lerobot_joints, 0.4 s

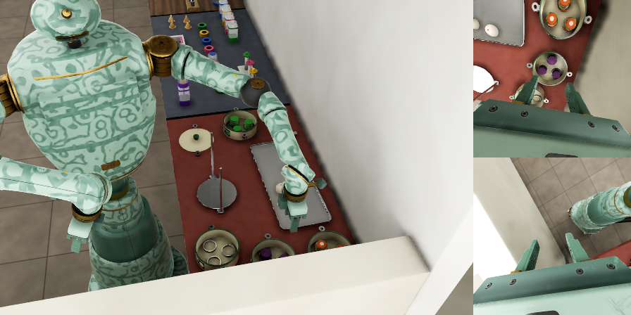R joints 108 20 -115 92 -108 111 -30, 430 -147 1159, -17 -29 -94, -86 52 0, 53. L joints 80 47 -95 56 -115 88 -123, 542 436 1030, 0 1 -100, 96 -29 0, 54. Torso joints 486. Base. Camera 1200 -96 2134, -62 32 -71, 45 89 2
{"right_j1.pos": 108.3, "right_j2.pos": 20.2, "right_j3.pos": -114.7, "right_j4.pos": 91.6, "right_j5.pos": -108.4, "right_j6.pos": 111.1, "right_j7.pos": -29.7, "right_grip.pos": 49, "left_j1.pos": 80.3, "left_j2.pos": 46.8, "left_j3.pos": -95.3, "left_j4.pos": 55.7, "left_j5.pos": -115.3, "left_j6.pos": 88.0, "left_j7.pos": -123.5, "left_grip.pos": 49, "t1.pos": 485.6, "forward.pos": 0.0, "left.pos": 0.0, "turn_left.pos": 0.0}

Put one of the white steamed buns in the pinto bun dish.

{"right_j1.pos": 108.3, "right_j2.pos": 20.3, "right_j3.pos": -114.6, "right_j4.pos": 91.8, "right_j5.pos": -108.4, "right_j6.pos": 111.2, "right_j7.pos": -29.6, "right_grip.pos": 49, "left_j1.pos": 78.4, "left_j2.pos": 52.3, "left_j3.pos": -95.1, "left_j4.pos": 63.0, "left_j5.pos": -116.7, "left_j6.pos": 85.6, "left_j7.pos": -116.2, "left_grip.pos": 49, "t1.pos": 485.7, "forward.pos": 0.0, "left.pos": 0.0, "turn_left.pos": 0.0}
